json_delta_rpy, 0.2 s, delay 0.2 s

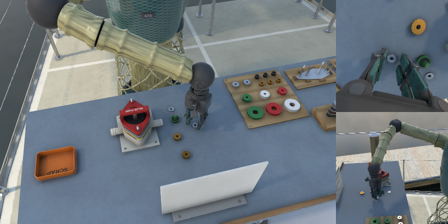R 692 145 36, 0 0 -100, -60 -80 0, 33. Base. Camera 1305 -17 879, -62 6 -78, 10 100 0

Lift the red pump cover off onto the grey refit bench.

{"arm": {"position": {"x": 0.5, "y": -27.3, "z": 38.3}, "rotation": {"roll": 0.0, "pitch": -0.1, "yaw": -5.6}, "grip": 0.34}}
